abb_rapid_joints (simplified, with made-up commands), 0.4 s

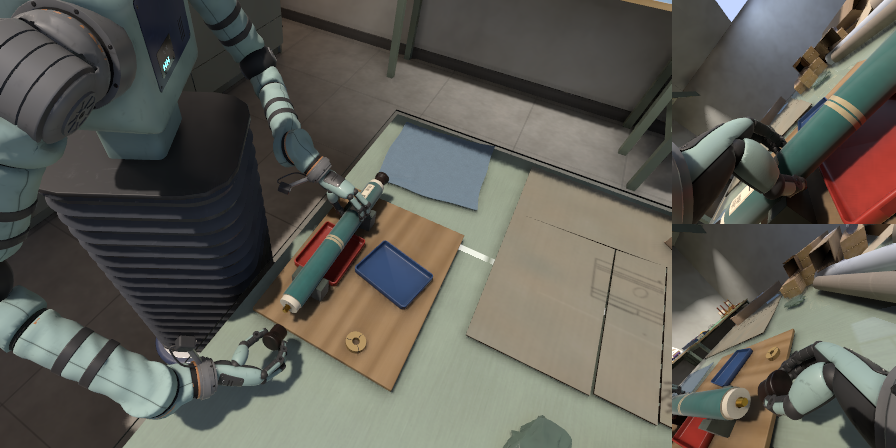R joints -35 24 9 94 134 -47 -4, 241 -342 69, 44 86 -25, 83 -50 -25, 26, tips 13 20 104, 18 59 105, 3 58 104. L joints 23 20 -67 96 -14 -53 80, 392 -43 71, 37 -20 -91, -79 45 -42, 39, tips 12 -13 104, 17 -64 105, 3 -65 105. Torso joints 329. Base. Camera 336 -618 753, 2 63 -78, 100 1 3
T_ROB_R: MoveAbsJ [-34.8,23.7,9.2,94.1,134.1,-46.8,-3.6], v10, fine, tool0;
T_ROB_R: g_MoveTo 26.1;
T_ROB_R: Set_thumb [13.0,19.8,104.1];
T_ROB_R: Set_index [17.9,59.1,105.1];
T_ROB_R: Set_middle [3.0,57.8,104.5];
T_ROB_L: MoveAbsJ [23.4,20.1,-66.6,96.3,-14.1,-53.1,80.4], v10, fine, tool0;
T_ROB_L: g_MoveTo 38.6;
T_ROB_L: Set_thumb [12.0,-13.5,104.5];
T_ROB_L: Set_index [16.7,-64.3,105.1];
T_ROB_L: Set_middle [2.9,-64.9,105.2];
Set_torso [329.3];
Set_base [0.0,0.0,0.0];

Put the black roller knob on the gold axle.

T_ROB_R: MoveAbsJ [-32.4,15.7,11.1,86.4,145.4,-58.3,-3.0], v80, fine, tool0;
T_ROB_R: g_MoveTo 11.5;
T_ROB_R: Set_thumb [15.0,39.2,98.6];
T_ROB_R: Set_index [16.7,44.5,100.9];
T_ROB_R: Set_middle [3.4,53.0,102.8];
T_ROB_L: MoveAbsJ [23.4,20.1,-66.6,96.3,-14.1,-53.1,80.5], v10, fine, tool0;
T_ROB_L: g_MoveTo 23.9;
T_ROB_L: Set_thumb [16.5,-52.4,89.5];
T_ROB_L: Set_index [16.8,-37.8,97.0];
T_ROB_L: Set_middle [4.0,-50.2,100.5];
Set_base [0.0,0.1,0.0];
